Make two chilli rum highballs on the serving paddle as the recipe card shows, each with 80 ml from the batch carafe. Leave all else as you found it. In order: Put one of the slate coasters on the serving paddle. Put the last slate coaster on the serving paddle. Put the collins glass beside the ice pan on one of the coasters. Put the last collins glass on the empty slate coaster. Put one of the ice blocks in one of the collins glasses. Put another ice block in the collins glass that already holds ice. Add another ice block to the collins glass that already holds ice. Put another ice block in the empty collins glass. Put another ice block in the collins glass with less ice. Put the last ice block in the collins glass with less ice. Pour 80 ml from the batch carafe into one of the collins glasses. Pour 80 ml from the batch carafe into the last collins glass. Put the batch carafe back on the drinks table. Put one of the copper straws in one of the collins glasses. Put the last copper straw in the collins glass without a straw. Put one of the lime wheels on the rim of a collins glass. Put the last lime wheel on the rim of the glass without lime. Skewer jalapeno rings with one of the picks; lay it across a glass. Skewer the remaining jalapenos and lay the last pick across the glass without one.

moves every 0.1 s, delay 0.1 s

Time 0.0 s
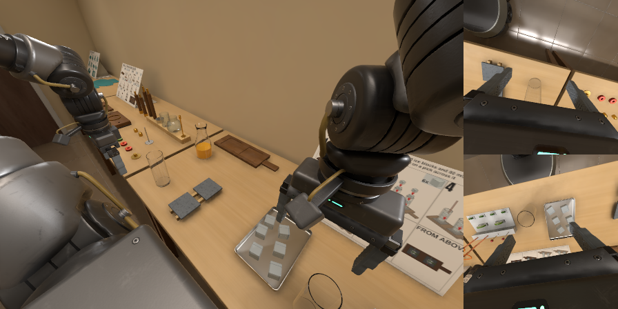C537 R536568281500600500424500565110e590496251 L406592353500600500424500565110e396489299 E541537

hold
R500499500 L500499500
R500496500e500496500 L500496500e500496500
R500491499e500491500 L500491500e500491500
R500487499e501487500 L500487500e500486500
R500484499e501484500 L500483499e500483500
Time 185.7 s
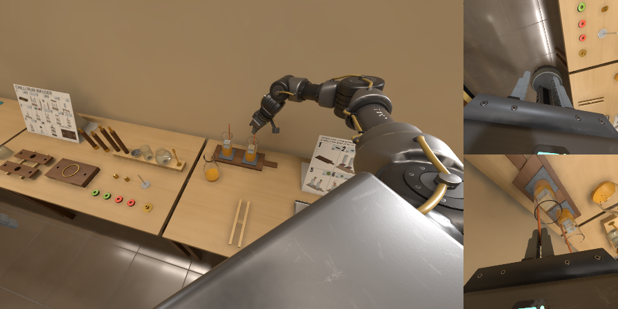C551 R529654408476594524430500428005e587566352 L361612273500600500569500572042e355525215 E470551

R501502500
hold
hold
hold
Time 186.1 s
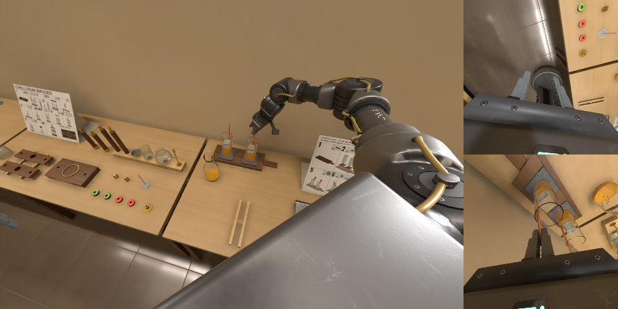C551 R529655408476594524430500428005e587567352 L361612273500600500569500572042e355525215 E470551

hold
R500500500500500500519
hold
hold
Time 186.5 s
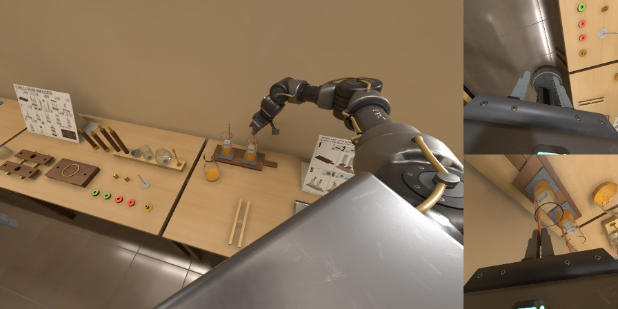C551 R529655408476594524430500428005e587567352 L361612273500600500569500572042e355525216 E470551

hold
R500497499
R500485500
R500471500
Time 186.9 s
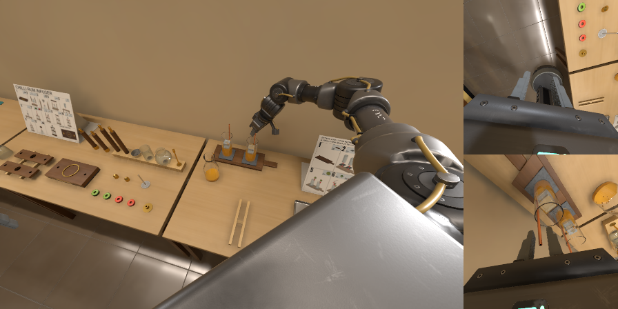C551 R529655408476594524430500428024e587567352 L361612273500600500569500572042e355525215 E470551

R501465499
R504468496500499500500
R513480489
R523492479500497499500
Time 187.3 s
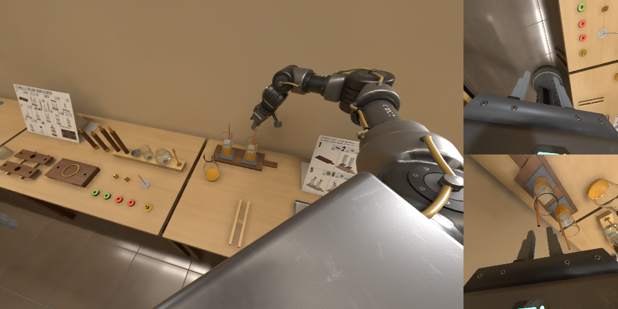C551 R529642407476594524431500428024e590561352 L361612273500600500569500572042e355525216 E470551

R532502469501492496500e536492483
R537505463502486494500
R537507458502480492500
R536509455502475490500
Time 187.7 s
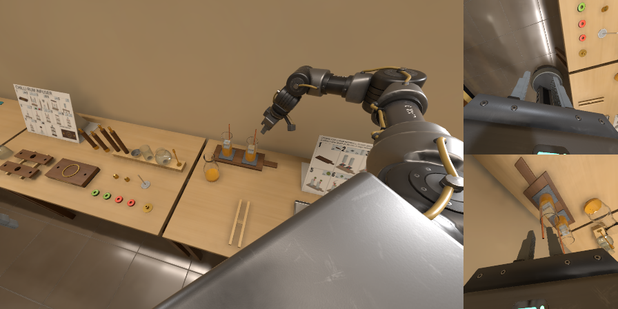C551 R541642396478595523439505421024e604558345 L361612273500600500569500572042e355526215 E470551

R534509455501473489500
R534510456501474489500
R534510456501474490500
R534510455500473490500
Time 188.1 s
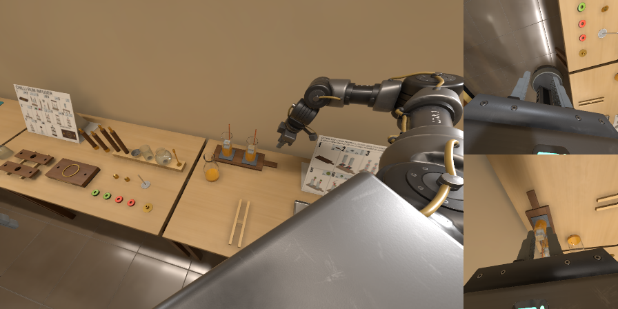C551 R556645378484597519473515405024e617557337 L361612273500600500569500572042e355526216 E470551

R535510454500473490500
R534510455500473491500
R534510455499473491500
R534510455498473491500
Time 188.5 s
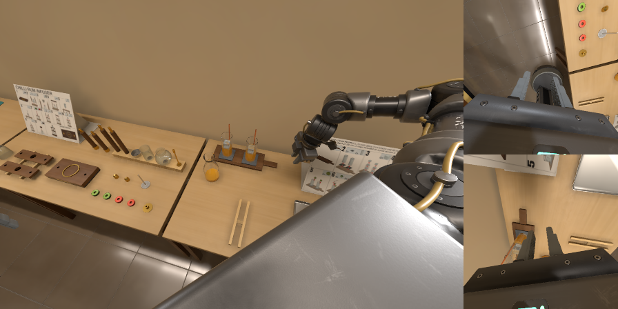C551 R571650359491598516513517402024e628555327 L361612273500600500569500572042e355526216 E470551

R534510455498473491500
R534511456497473492500
R534511456497473492500
R535511455497473492500
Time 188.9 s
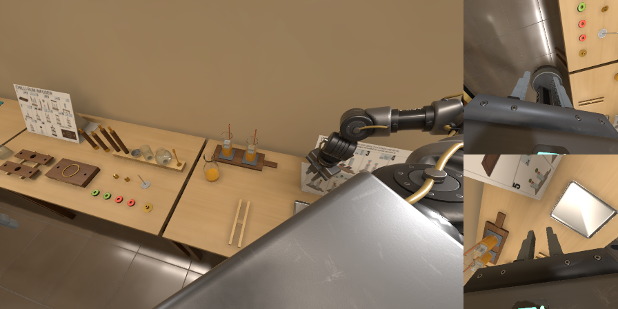C551 R585654341499599511551510415024e636551317 L361612273500600500569500572042e355526216 E470551

R535510455497473492500e515490474
R535510456496473493500
R535511457495473493500
R537511456494472493500
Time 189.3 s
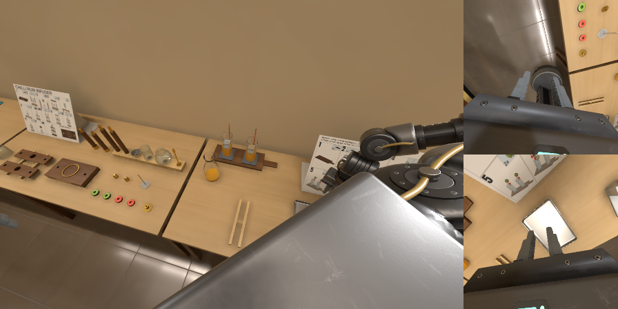C551 R600658323506599508580500440024e641547307 L361612273500600500569500572042e355525215 E470551

R536511457494472494500e508488481
R537511457494472494500e507491482
R536511459494473494500e504492489
R538512458493473494500e500493499
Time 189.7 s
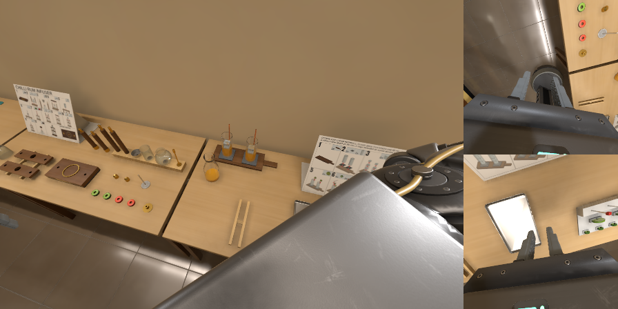C551 R615663305514599504596488477024e645543299 L361612273500600500569500572042e355525216 E470551

R539512460492473495500e496495510
R540512462492473495500e493502518
R540512463491473495500e492510520
R541512462491473495500e491520519
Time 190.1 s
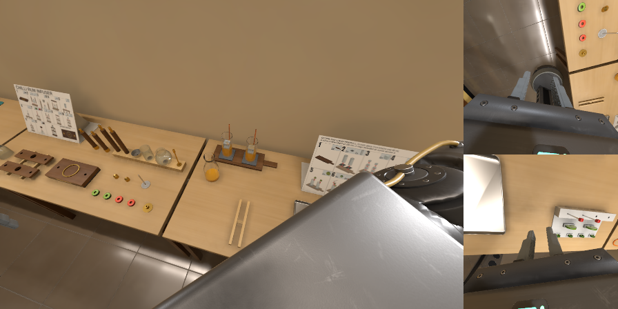C551 R630668291520598500597480511024e643541302 L361612273500600500569500572042e355525216 E470551

R541512464491474496500e493525516 Le500499499
R543513466490473496500
R545514469490473497500
R547514473489474497500
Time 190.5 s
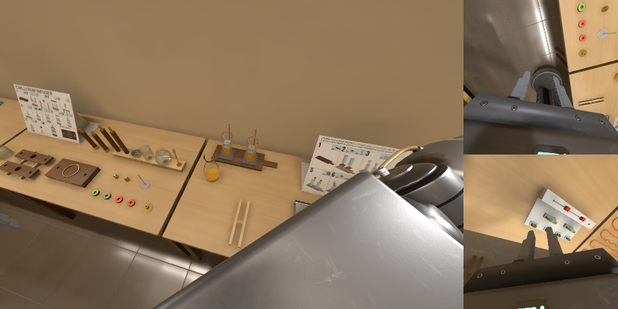C551 R650674274528596496581478555024e640551309 L361612273500600500569500572042e355525216 E470551

R549514478488474496500e499528495
R548514485488475496500e501523491
R549512491488476497500e500520493
R543511500490479498500e499517495
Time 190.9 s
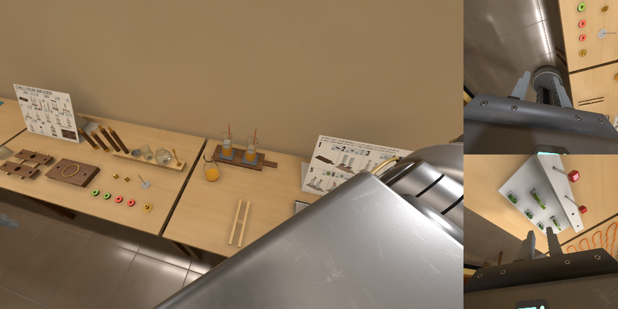C551 R667679266534594493558485580024e640563307 L361612273500600500569500572042e355525215 E470551

R536509507491482498500e498513498
R529506507492486498500
R520504507495490498500
R513503504497494499500
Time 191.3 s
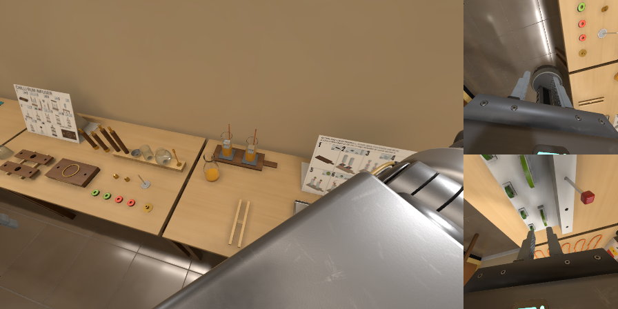C551 R684683266539591490532496595024e639569306 L361612273500600500569500572042e355525216 E470551

R506501502
hold
R500500500500500499500
hold
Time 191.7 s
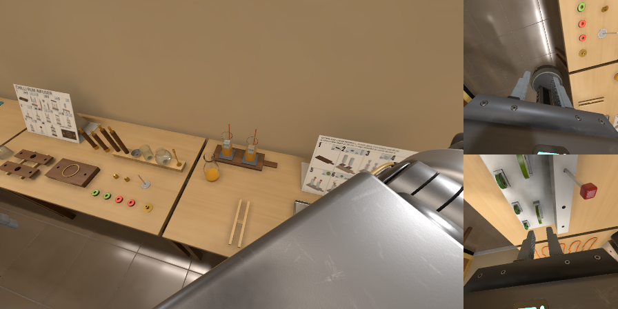C551 R689684268541591490524500597024e639570306 L361612273500600500569500572042e355525216 E470551

hold
hold
hold
R499511501
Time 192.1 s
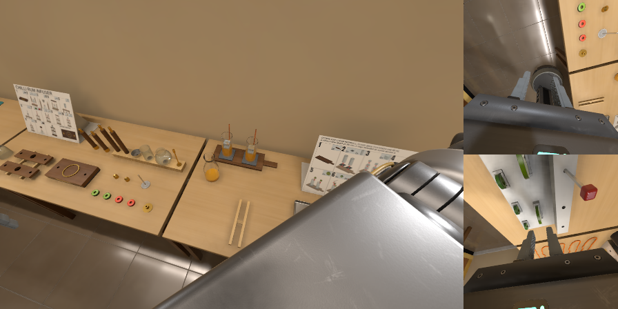C551 R689685268542590490524500597024e639570306 L361612273500600500569500572042e355525216 E470551

R498522502
R497526501
R499521500
R500513500
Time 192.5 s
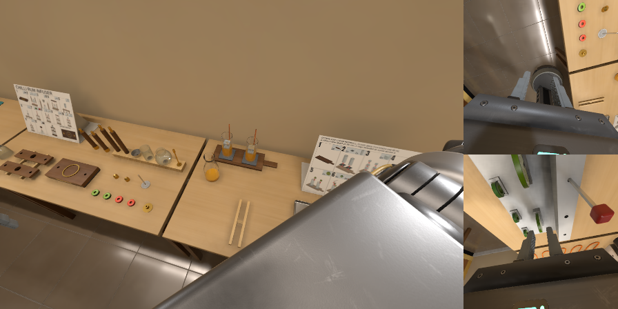C551 R688692268541590490524500597024e638576304 L361612273500600500569500572042e355525216 E470551

R500505499
R500500500
R499500500500500500476
hold
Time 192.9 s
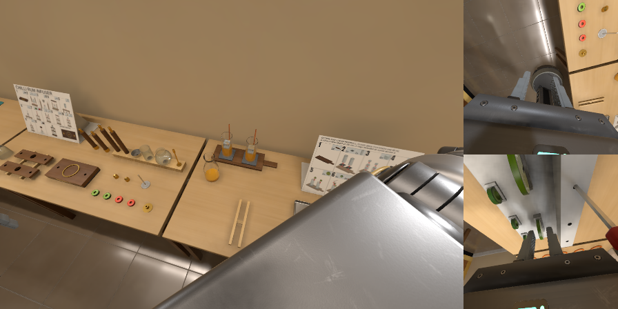C551 R688695268542590490524500597024e637580303 L361612273500600500569500572042e355525216 E470551

hold
hold
hold
hold
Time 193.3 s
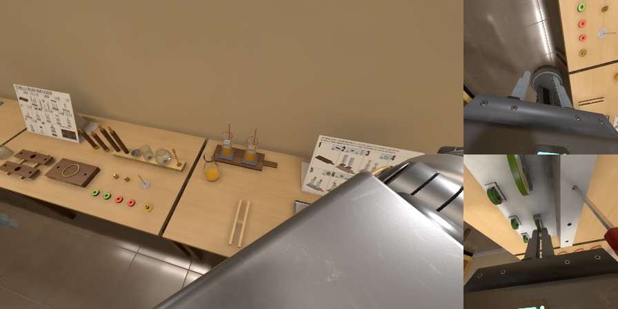C551 R688695268542590490524500597006e637580303 L361612273500600500569500572042e355525216 E470551

hold
hold
R500485499
R498471499
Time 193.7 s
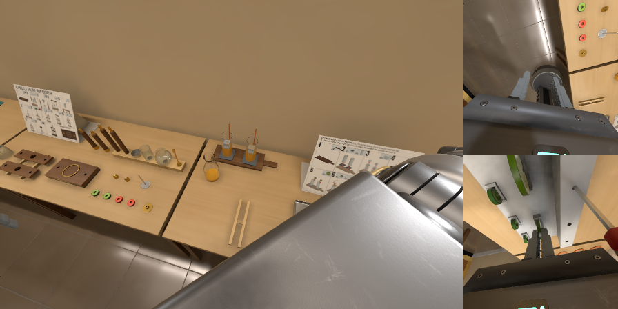C551 R688695268542590490524500597005e637580304 L361612273500600500569500572042e355525216 E470551

R487464500500504500500
R473468502500509501500
R462469505500514501500
R455470508500518500500
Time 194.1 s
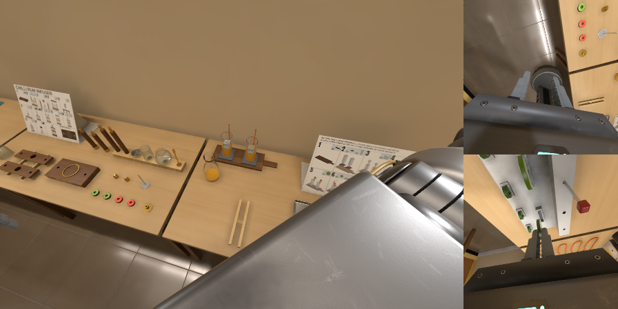C551 R683683268541590488530500596005e639566308 L361612273500600500569500572042e355525216 E470551

R453473514499521500500
R452476520499524501500
R453478524500526501500
R453479526500527500500
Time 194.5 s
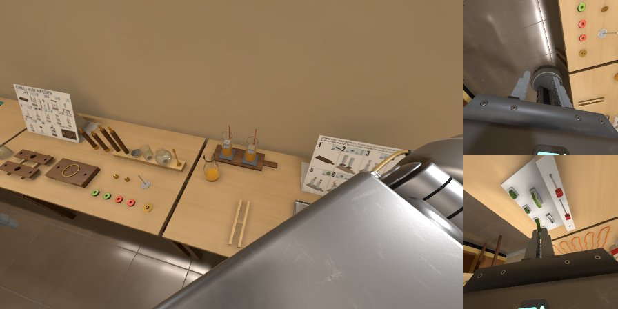C551 R664671274535591477555500583005e640547310 L361612273500600500569500572042e355525216 E470551

R453480528499528500500
R454482530499528500500
R455484532500527500500
R455485533500527500500
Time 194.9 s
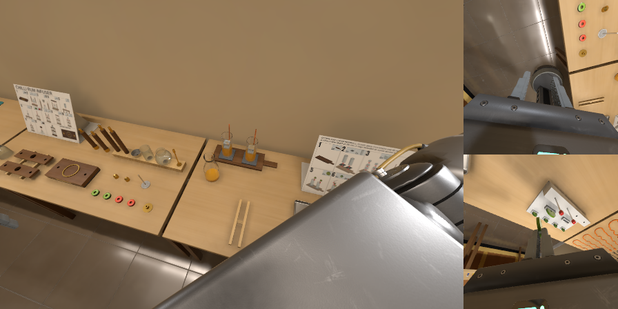C551 R644663285523591465583500556005e640538309 L361612273500600500569500572042e355525216 E470551

R455486533499527500500
R454486535499527500500
R455487536500527500500
R454487538500528500500
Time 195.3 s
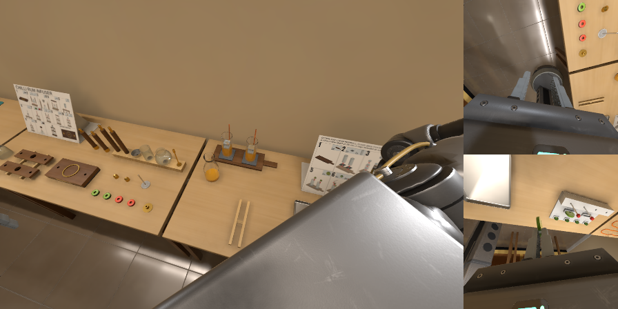C551 R625656298509591459598500522005e639537310 L361612273500600500569500572042e355525216 E470551

R455488537499527500500
R455489538499527500500
R455490538500526500500
R456489539500526500500
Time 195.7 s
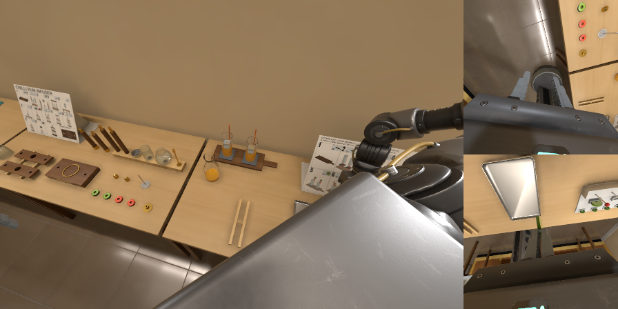C551 R606651313493591458598500483005e638542312 L361612273500600500569500572042e355525216 E470551

R455489539500527500500
R457491539500527500500
R457492540501526500500
R456492541501526501500
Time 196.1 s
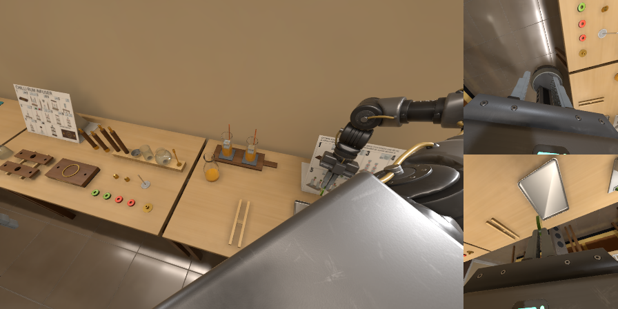C551 R590647327480591463587499451005e636548316 L361612273500600500569500572042e355525216 E470551

R457492541500526501500
R457492542500527500500
R457493542500527500500e485515518
R457494542501527500500e483514519
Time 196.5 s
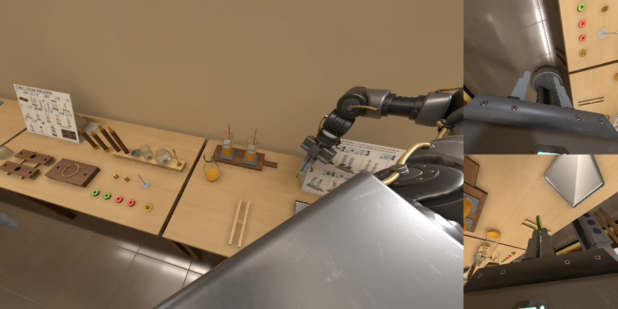C551 R572644344467591473563500423005e631556322 L361612273500600500569500572042e355525216 E470551

R458494542501527500500
R459496541500526500500
R459497542500526500500
R459497542501526500500
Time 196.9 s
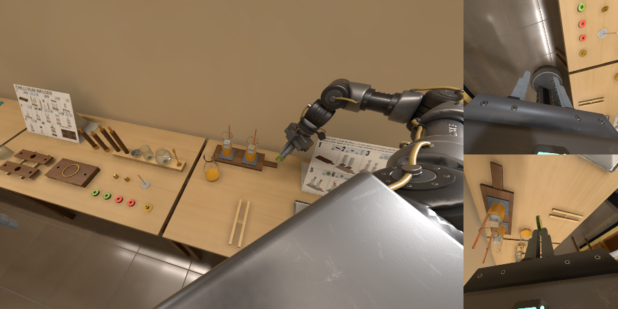C551 R552641363459591489525500403005e623563330 L361612273500600500569500572042e355525216 E470551

R458498542501524500500
R458499542501520500500
R458501541500515499500
R459503539500511499500
